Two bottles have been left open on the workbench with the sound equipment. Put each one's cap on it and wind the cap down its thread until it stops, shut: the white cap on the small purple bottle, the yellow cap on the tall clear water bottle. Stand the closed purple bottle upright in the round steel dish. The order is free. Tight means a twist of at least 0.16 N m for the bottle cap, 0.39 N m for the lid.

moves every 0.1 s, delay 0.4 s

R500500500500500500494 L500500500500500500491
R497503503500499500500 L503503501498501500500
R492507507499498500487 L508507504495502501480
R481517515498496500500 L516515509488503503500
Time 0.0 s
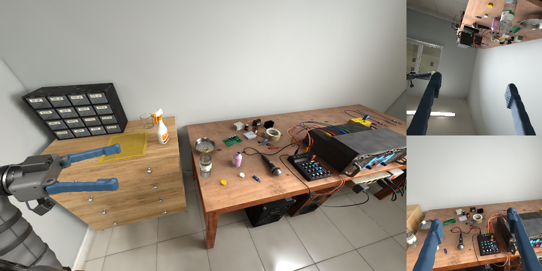C538 R646523297491524597598487513124e648588212 L445571307589521540458505590124e400635252

R470527523497493500482 L526524513480505506485
R459537530496490500500 L534532518473504509500
R452543534495488501496 L540538521468503512493e478480528
R448546535495487501500 L544541523466499515500e480477537
R447547534495487501500 L546543524465495516493e485476545
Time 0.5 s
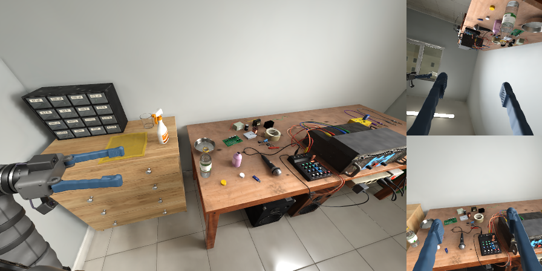C538 R642527301488526596598487516106e647590213 L449575309590526535460514591096e398634253

R446548533495487501500 L547544526466490518500e492476550
R445549532495487500500 L548544527467485518493
R444549531495487501500 L548543528469479518500
R444549530496486501497e488520515 L548542528471474518495
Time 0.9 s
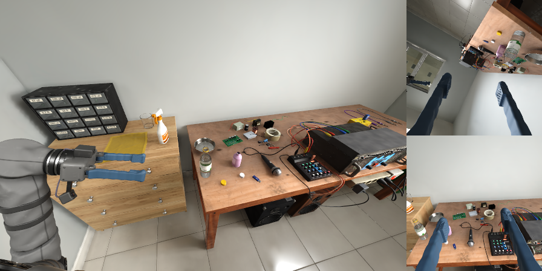C538 R629539310477530593595488527102e645597216 L460585315586545522460536584084e392627264

R443549529496486501500e487520517 L547541528473469517500e518479553
R443549529496486501500e487520519 L546539527475466515494e518476551
R444548527496487501500e487518519 L544538527477462513500e518474548
R446547525496487501497e487517520 L542536526479460511495e521474546
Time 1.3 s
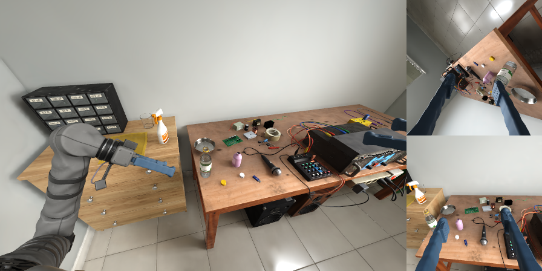C538 R612554320465535587591491541102e641602219 L475599324573567513440553560070e393621280

R454540521496489501500e488515518 L541535525480458510500e526475544
R464532516497491500500 L540534524482456508495e531476542
R477520511 L539533524483455507500e535477539
R488511506 L538532523484454506500e537476537
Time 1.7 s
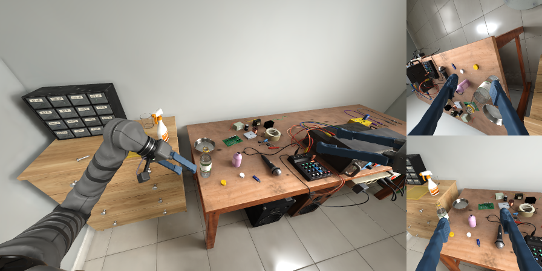C538 R592571330451539578583494555099e637608225 L491613333553583515415552512059e399613296

L536531522484453505500e539474536
L535530521485453505500e540474533
L533530520485452504500e543477529
L532530519486452504500e545480524
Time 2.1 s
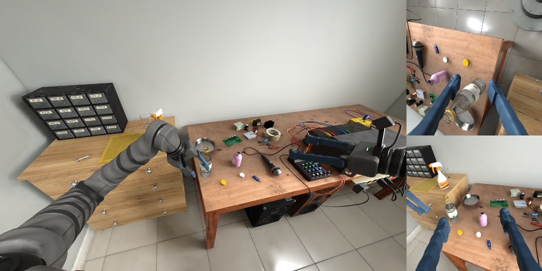C538 R582580334445541573579496562099e635611229 L503624341537591519417541462054e409606309

L531531518486452504500e546482520
L530531517487452504500e547483517
R500500500 L529532516487452504500e546483515
L527533515487452504500e546484511
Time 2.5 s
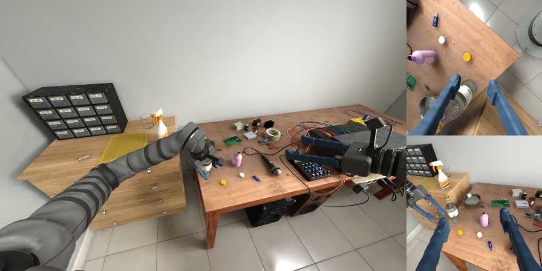C538 R582580334445541573579496562099e635611229 L513632346524595519441529424054e422598319

L524534513488453504500e544486509
L520535511489454505500e541487506
L515531508491461504500e535492503
L510525505493469503500
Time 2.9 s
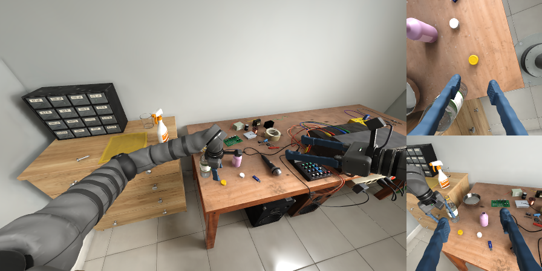C538 R582580334445541573579496562099e635611229 L522642352511599513486514402054e437593324

L506516503495480502500
L503509501
hold
hold
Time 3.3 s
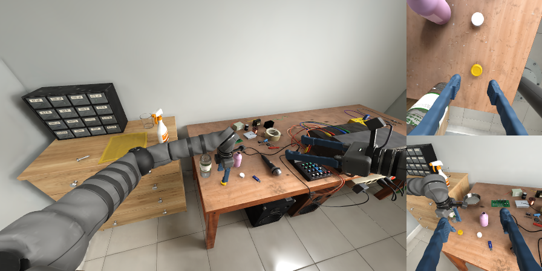C538 R582580334445541573579496562099e635611229 L529653355501600502536502407054e449590325

hold
L500501500501500500496
L501507499
L501515497501500500493
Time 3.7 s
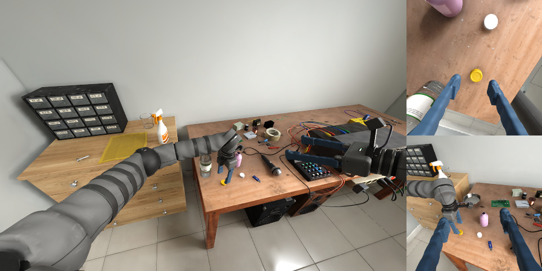C538 R582580334445541573578496562099e635611229 L529656355500600500545500411054e452590325

L502525497
L501532498
L500530499
L500523500
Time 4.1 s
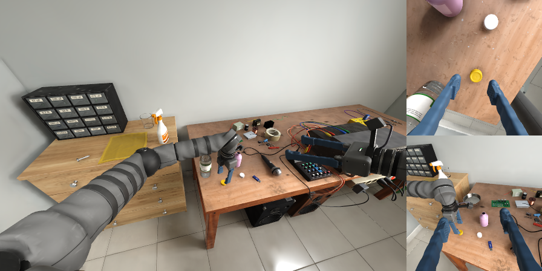C538 R582580334445541573578496562099e635611229 L529657355500600500545500411047e452591324

L500514500
hold
hold
hold
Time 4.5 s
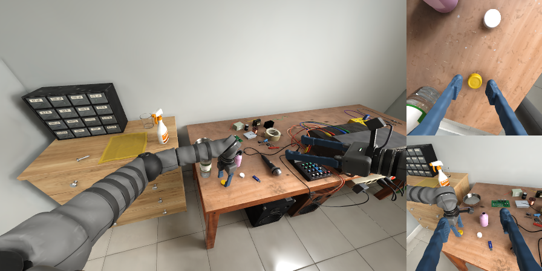C538 R582580334445541573578496562099e635611229 L530665355500600500545500411047e453596322

L500500500500501500460
L500500500500501500460
L500500500500500500460
L500500500500500500462
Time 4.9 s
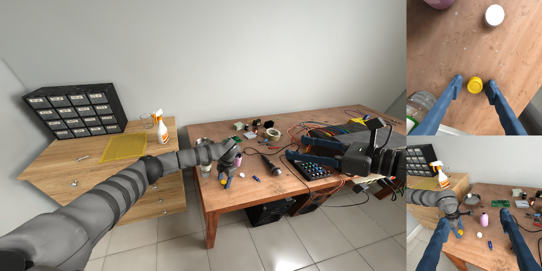C538 R582580334445541573578496562099e635611229 L530668355500600501545501411047e453597322

hold
hold
hold
hold
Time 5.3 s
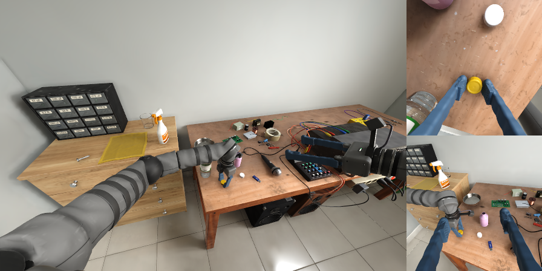C538 R582580334445541573578496562099e635611229 L530668355500600501544501410030e453597322

R494505502500498501500 L500491500
R487512505499497501500 L500481500
R474523510498494501500 L500462500
R463532515497492501500 L499446500
